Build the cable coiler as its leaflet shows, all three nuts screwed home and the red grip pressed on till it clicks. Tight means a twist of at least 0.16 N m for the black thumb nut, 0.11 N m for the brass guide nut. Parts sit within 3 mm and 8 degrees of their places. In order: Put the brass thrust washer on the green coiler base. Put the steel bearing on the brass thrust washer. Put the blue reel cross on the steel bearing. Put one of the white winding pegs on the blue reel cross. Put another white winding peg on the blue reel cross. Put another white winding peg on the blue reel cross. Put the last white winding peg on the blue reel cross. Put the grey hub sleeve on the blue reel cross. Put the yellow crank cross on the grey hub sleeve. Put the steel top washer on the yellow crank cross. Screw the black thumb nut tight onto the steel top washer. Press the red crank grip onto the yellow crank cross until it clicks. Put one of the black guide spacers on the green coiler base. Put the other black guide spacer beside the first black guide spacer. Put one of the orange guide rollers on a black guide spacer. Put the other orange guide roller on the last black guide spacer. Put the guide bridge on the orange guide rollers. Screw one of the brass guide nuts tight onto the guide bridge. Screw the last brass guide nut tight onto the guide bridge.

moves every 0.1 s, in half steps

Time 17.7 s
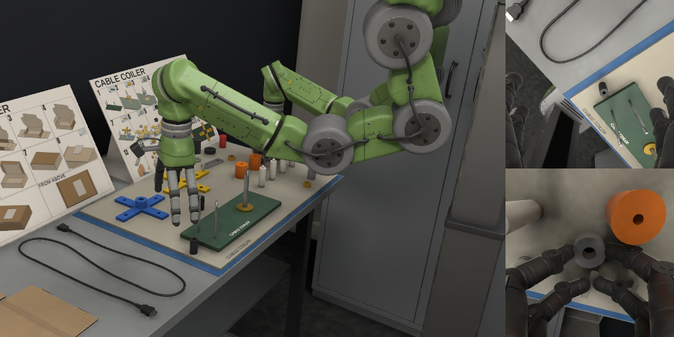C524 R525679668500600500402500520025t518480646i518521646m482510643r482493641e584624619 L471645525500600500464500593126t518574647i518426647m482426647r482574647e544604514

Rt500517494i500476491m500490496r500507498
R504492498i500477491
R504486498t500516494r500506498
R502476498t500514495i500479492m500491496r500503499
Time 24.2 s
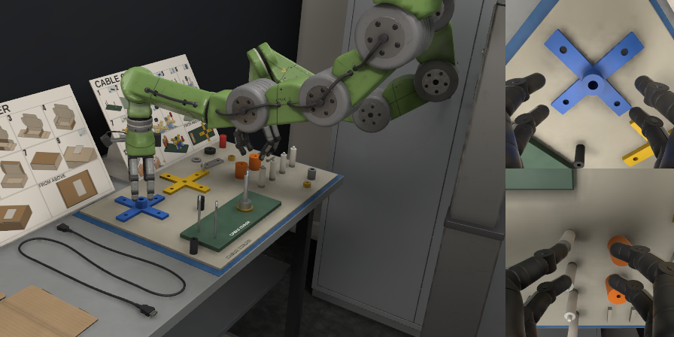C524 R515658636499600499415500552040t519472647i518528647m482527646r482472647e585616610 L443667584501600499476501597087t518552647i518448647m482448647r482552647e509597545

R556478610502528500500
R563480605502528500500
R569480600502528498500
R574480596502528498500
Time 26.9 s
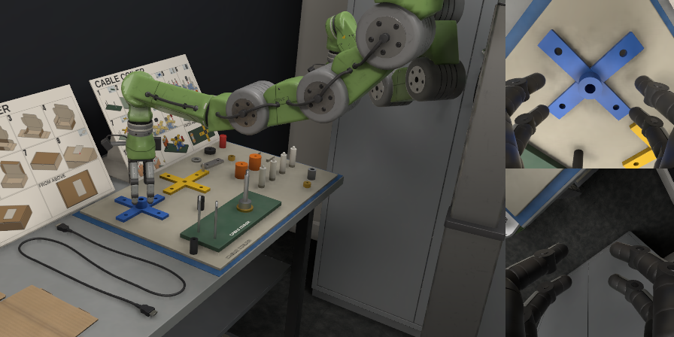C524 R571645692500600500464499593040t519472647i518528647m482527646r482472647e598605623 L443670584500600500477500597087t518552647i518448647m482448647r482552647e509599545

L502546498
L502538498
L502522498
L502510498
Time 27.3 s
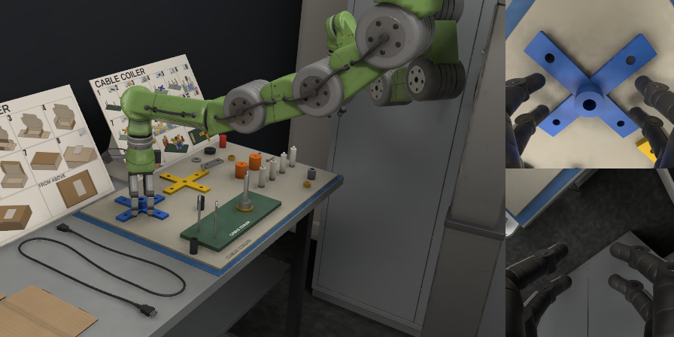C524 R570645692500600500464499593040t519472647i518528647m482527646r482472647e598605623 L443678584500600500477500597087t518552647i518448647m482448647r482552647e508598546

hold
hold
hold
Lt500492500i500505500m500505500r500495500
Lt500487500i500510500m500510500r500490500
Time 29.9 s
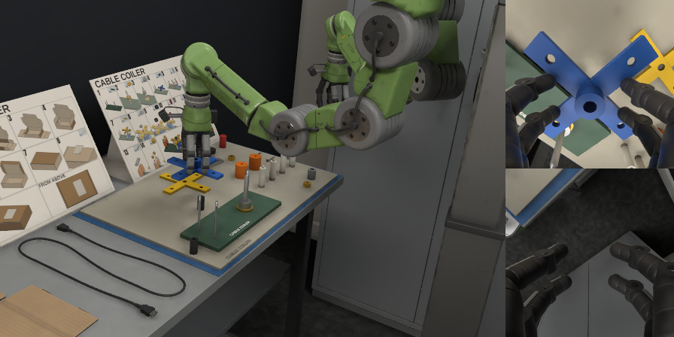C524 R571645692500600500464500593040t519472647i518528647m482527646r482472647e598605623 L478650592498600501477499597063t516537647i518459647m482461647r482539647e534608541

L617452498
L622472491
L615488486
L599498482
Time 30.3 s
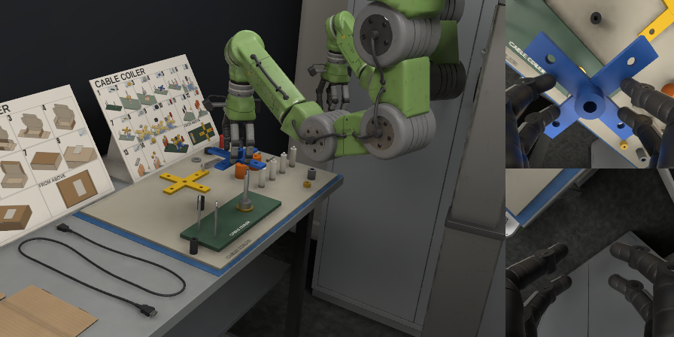C524 R571645692500600500464500593040t519472647i518528647m482527646r482472647e598605623 L503643590498600501477499597063t516537647i518459647m482461647r482539647e549608533

L574504483
R500498498 L549506486
L525504491
hold
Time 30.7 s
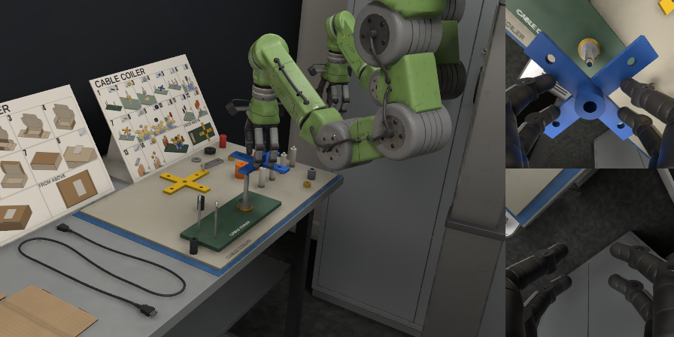C524 R571645692500600500464500593040t519472647i518528647m482527646r482472647e598605623 L515644588499600500477500597063t516537647i518459647m482461647r482539647e555609528

L504500498
L502498498500500498500
hold
hold
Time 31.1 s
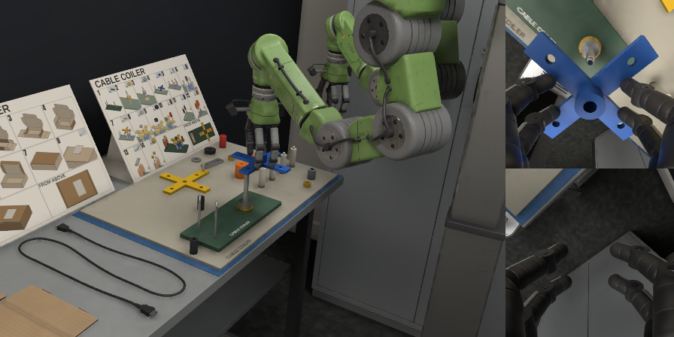C524 R571645692500600500464500593040t519472647i518528647m482527646r482472647e598605623 L515644588500600500477500597063t516537647i518459647m482461647r482539647e555609528

L472504489
L445508482500498500500e482494504
Re500500500 L458510487e488490501
L485508496e498498498
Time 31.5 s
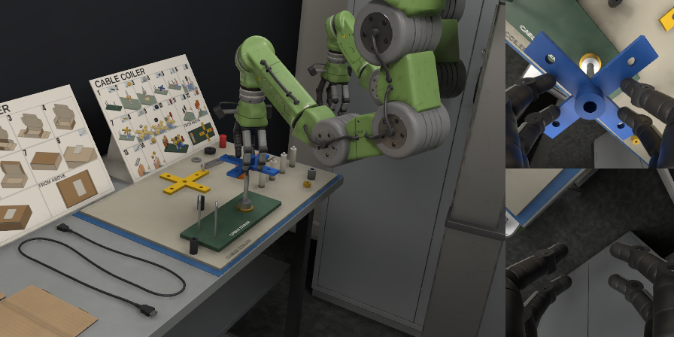C524 R570645692500600500464500593040t519472647i518528647m482527646r482472647e598605623 L507645586501600500476500597063t516537647i518459647m482461647r482539647e552607529

L502508496e503506496
L504508498e503504496
L504510498e504500498
L502510498e502502498
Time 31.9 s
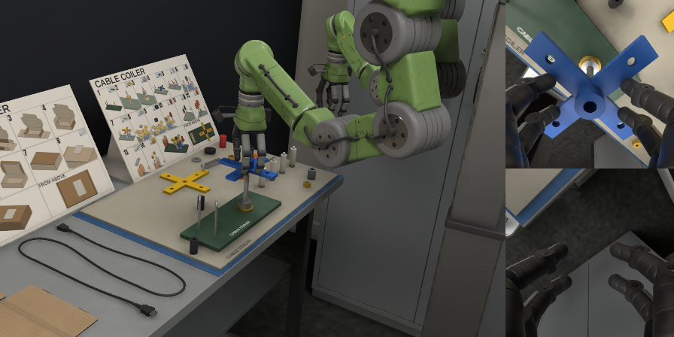C524 R571645692500600500464500593040t519472647i518528647m482527646r482472647e598605623 L507648586500600500476500597063t516537647i518459647m482461647r482538647e553608528

L500514498e502508498
L500520498e502510498
L500540496
L502562498
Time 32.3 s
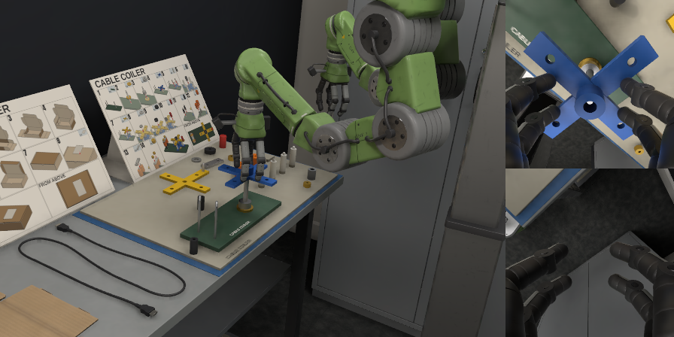C524 R570645692500600500464500593040t519472647i518528647m482527646r482472647e598605623 L507654586500600499476501597063t516537647i518459647m482461647r482538647e553611528

L502572498
L502568498
L502546498502500502500
L502522498
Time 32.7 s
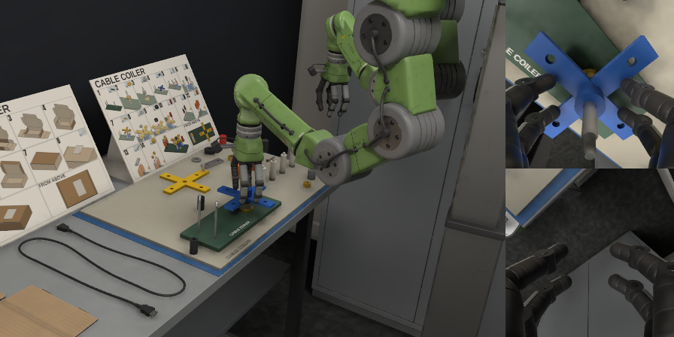C524 R571645692500600500464500593040t519472647i518528647m482527646r482472647e598605623 L507668586500600500476501597062t516537647i518459647m482461647r482538647e554617526

hold
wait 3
Lt502484497i500526495m500526494r500475494
Lt501496500i500511499m500511499r500490499
Lt501510500i500495500m500494500r500507500
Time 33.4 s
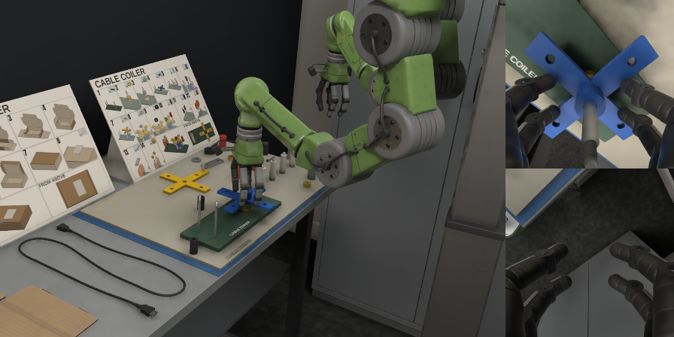C524 R571645692500600500464500593040t519472647i518528647m482527646r482472647e598605623 L507669586500600500476500597063t516538647i518459647m482461647r482539647e555618526

Lt501514500i500489500m500487500r500513500
Lt502516500i500486500m500485500r500515500
Lt502508500i500491500m500490500r500509500
L500490500500496500500t501502500i500497500m500497500
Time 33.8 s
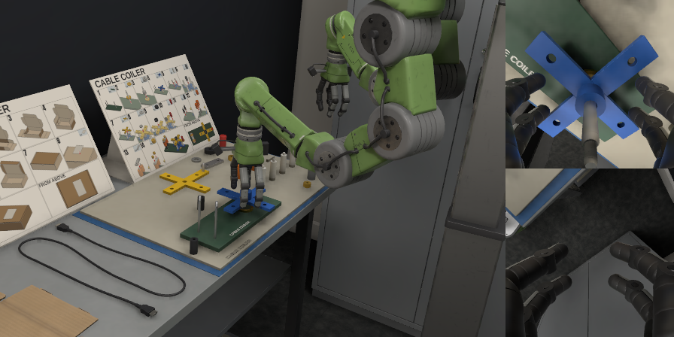C524 R571645692500600500464500593040t519472647i518528647m482527646r482472647e598605623 L507669586500600500476500597090t518553647i518448647m482448647r482552647e555618526

L500480504500490500500
L501464512500480500500
L503450522500468500500
L502442536500448500500
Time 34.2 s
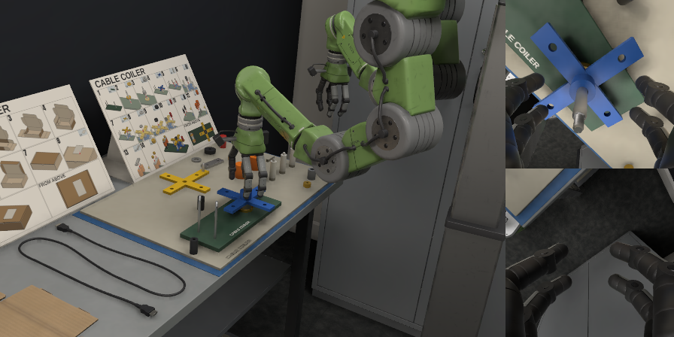C524 R571645692500600500464500593040t519472647i518528647m482527646r482472647e598605623 L507661589500600500461500592089t518552647i518447647m482447647r482552647e553615529

L504446548500430498500
L505466556500422498500
L507490560500418500500
L510504561500414500500
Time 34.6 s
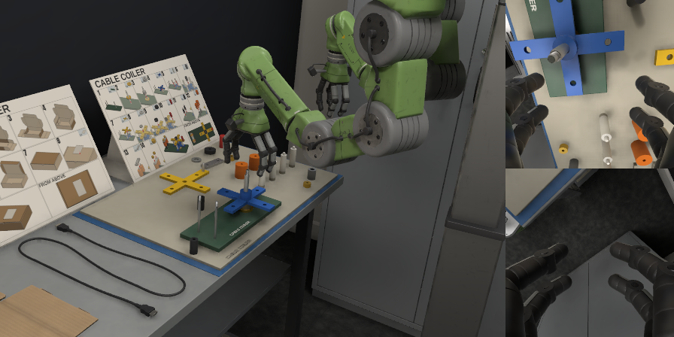C524 R571645692500600500464500593040t519472647i518528647m482527646r482472647e598605623 L508654601500600500417500556089t518552647i518447647m482448647r482552647e548613539

L513510559502414500500
L515512559502416500500
L517514560502416500500
L517514560502414500500
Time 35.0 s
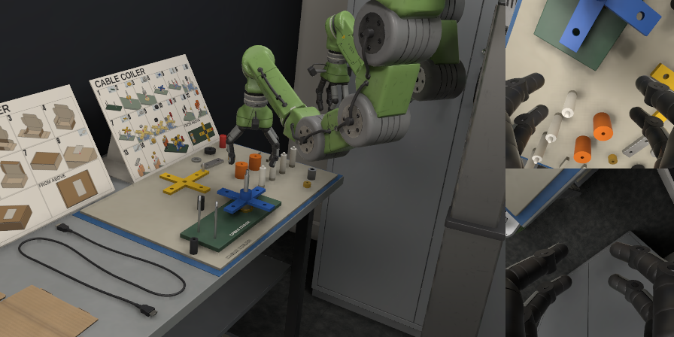C524 R571645692500600500464500593040t519472647i518528647m482527646r482472647e598605623 L511657615500600499400500494089t518552647i518447647m482448647r482552647e546614550

L521512558502418500500
L520510550502428502500
L517508540502440502500
L513506527502458500500
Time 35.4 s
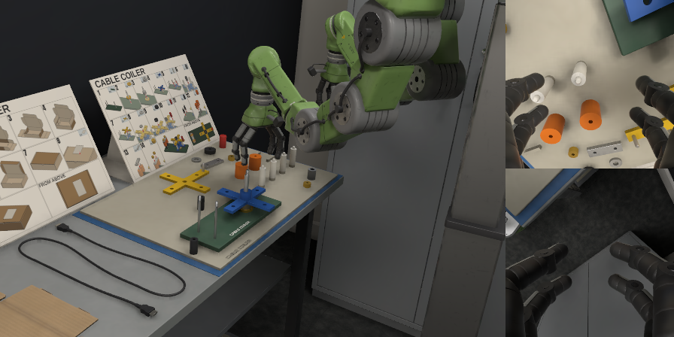C524 R571645692500600500464500593040t519472647i518528647m482527646r482472647e598605623 L515660627500600499418499443089t518552647i518447647m482448647r482552647e546613558

L508502515502476500500
L504500503502488500500
hold
hold
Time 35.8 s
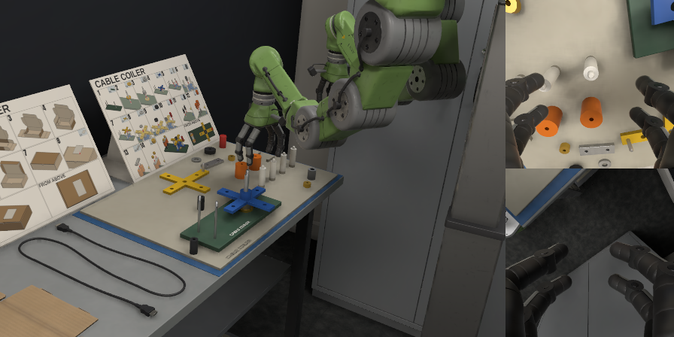C524 R571645692500600500464500593040t519472647i518528647m482527646r482472647e598605623 L516660629500600500426500433089t518552647i518447647m482448647r482552647e546612559

L500498498
L500500498t500495500i500502500m500502500r500498500
L500502498t500489500i500507500m500507500r500493500
L500504496t500487500i500511500m500511500r500489500
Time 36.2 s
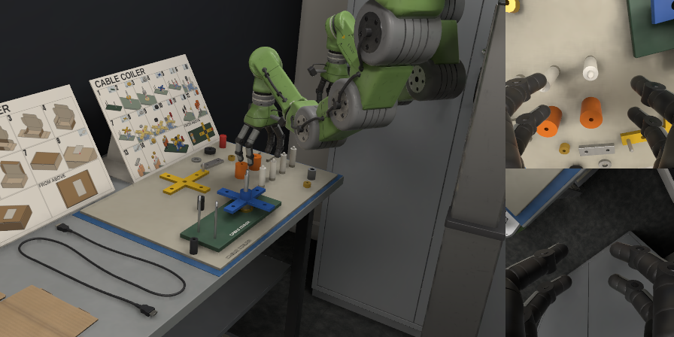C524 R571645692500600500464500593040t519472647i518528647m482527646r482472647e598605623 L516661629500600500426500433078t518545647i518451647m482451647r482548647e546612560

L500508496t500492500i500511500m500511500r500489500
L502512496t500496500i500511500m500511500r500489500
L502516498t500498500i500512500m500512500r500488500
L502520498t500494500i500512500m500512500r500488500
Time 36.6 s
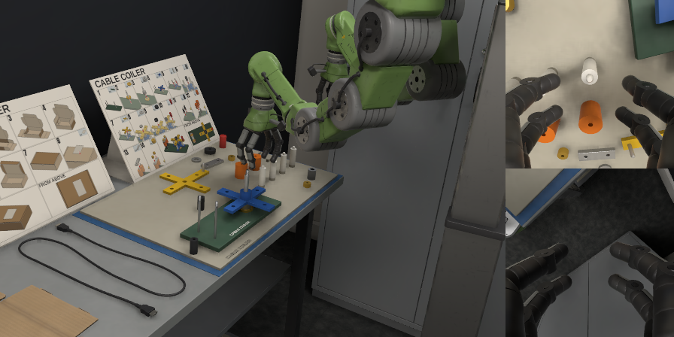C524 R571645692500600500464500593040t519472647i518528647m482527646r482472647e598605623 L516664629500600500426500433057t518538647i518465647m482465647r482534647e546613559

L502524498t500489500i500512500m500512500r500488500
L502524498t500488500i500506500m500506500r500494500
L502520496t500492500i500506500m500506500r500494500
L500514496t500494500
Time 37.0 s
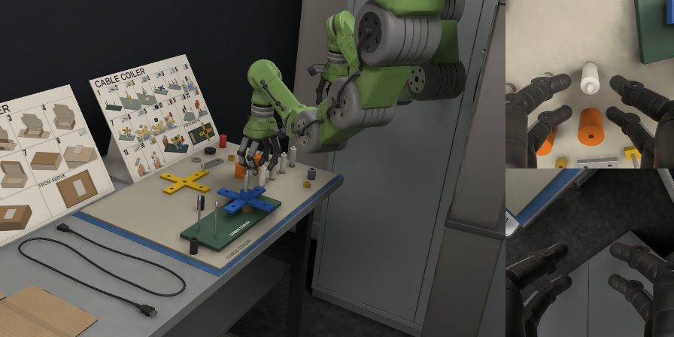C524 R571645692500600500464500593040t519472647i518528647m482527646r482472647e598605623 L516669629500600500425500433036t518526647i518474647m482475647r482525647e546614559

L500508498t500496499i500506499m500506499r500494499
Lt500491497i500514496m500514496r500487496
L502498498t500499500i500501500m500501500r500500499
Li500497501m500497501r500504501
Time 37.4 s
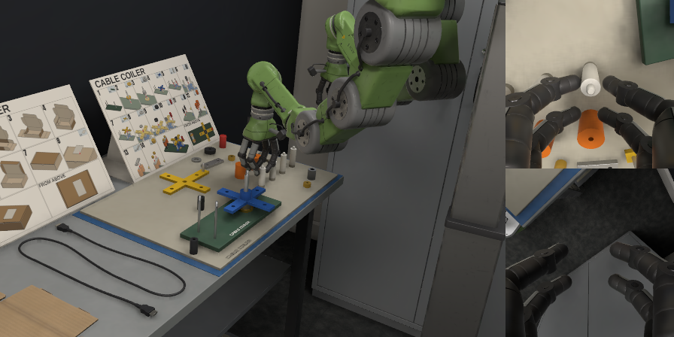C524 R571645692500600500464500593040t519472647i518528647m482527646r482472647e598605623 L516670629500600500426500433023t518521646i518482646m482482646r482518645e546614558

hold
Lt500499500i500502500m500502500r500500501
Lt500492500i500509500m500508500r500492500
Lt500495500i500503500m500503500r500496500
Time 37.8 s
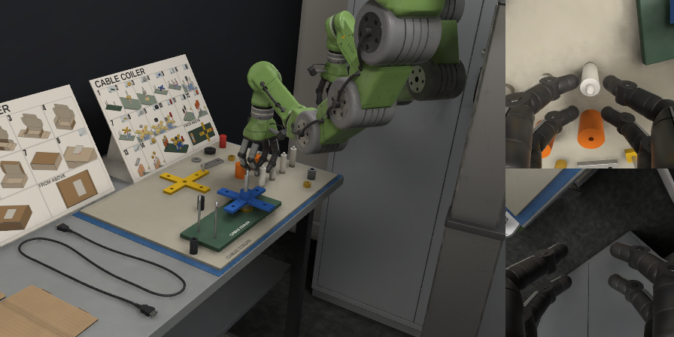C524 R571645692500600500464500593040t519472647i518528647m482527646r482472647e598605623 L516670629500600500426500433019t518518647i518483647m482483647r482518647e546614558

Lt500495499i500507498m500507498r500492498
Lt500497500i500503500m500504500r500497500
Lt500495500i500504500m500504500r500496500
Lt500501500i500499500m500503501r500497501
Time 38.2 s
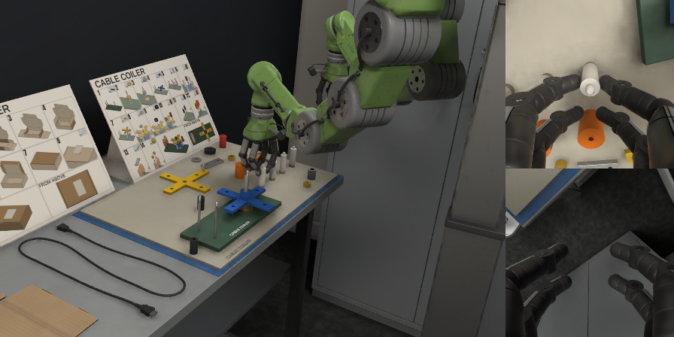C524 R571645692500600500464500593040t519472647i518528647m482527646r482472647e598605623 L516670629500600500426500433015t518515647i518484647m482487646r482514646e546614558

Lt500498499i500505498m500503499r500497499
Lt500493497i500512495m500509496r500491496
Lt500487495i500518493m500514493r500486493
Lt500487495i500518493m500513494r500487494
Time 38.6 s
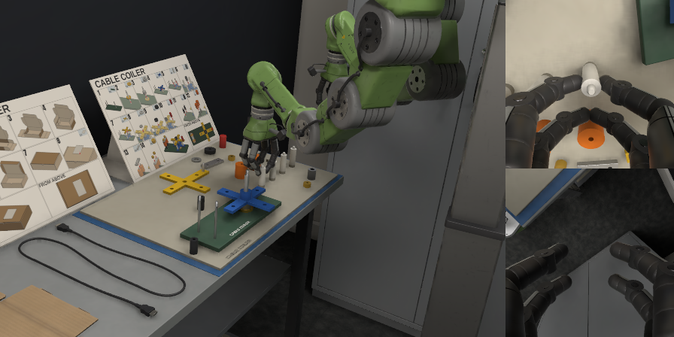C524 R571645692500600500464500593040t519472647i518528647m482527646r482472647e598605623 L516670629500600500426500433013t518515646i518486646m482494643r482507643e546614558

Lt500486494m500510495r500490495
L502492496i500518493r500490496
L502486496
L500480498t500487495
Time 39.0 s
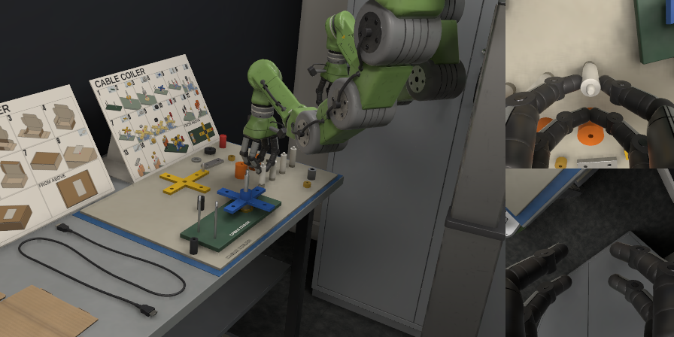C524 R571645692500600500464500593040t519472647i518528647m482527646r482472647e598605623 L516668629500600500426500433012t518514646i518486646m482495643r482506643e546614558

L500474498
L497468492500498500500
L490468481500494500500
L473468457500484500500
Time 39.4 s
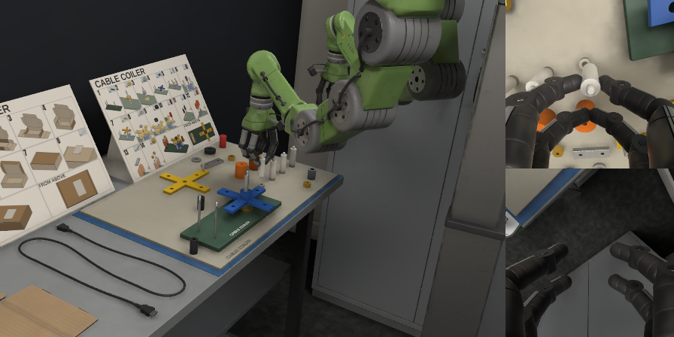C524 R571645692500600500464500593040t519472647i518528647m482527646r482472647e598605623 L514662627500600501428500431012t518514646i518486646m482495643r482506643e546614558

L455470431498472500500
L447476412498464500500
L446484404500460500500
L449486399500460500500
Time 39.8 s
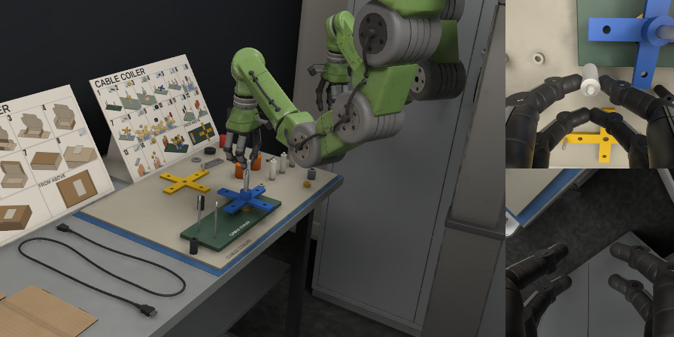C524 R570645692500600500464500593040t519472647i518528647m482527646r482472647e598605623 L503657608500600501449501414012t518514646i518486646m482495643r482506643e544617547

L455486397498458498500
L461490394498458498500
L467494393498458500500
L476500404498460500500
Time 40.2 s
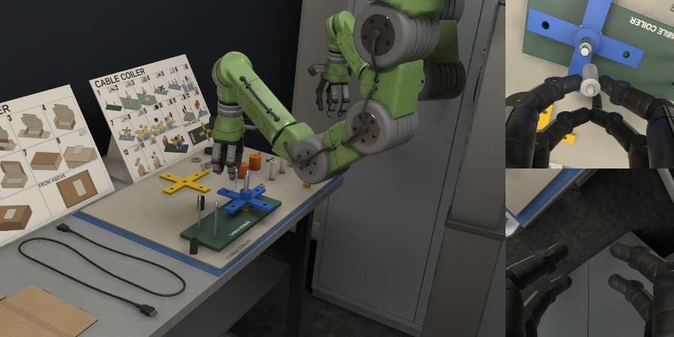C524 R571645692500600500464500593040t519472647i518528647m482527646r482472647e598605623 L494655585500600501479501402012t518514646i518486646m482495643r482506644e544620534

L484506419496466500500
L491506443496478498500
L496504464498486498500
L500502480
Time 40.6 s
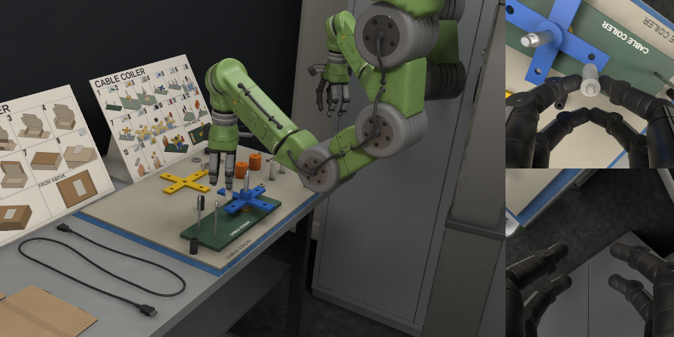C524 R571645692500600500464500593040t519472647i518528647m482527646r482472647e598605623 L493656575501600500494500400012t518514646i518486646m482495643r482506644e547621528

L499500492
Le511464491
Le511464491
hold
hold
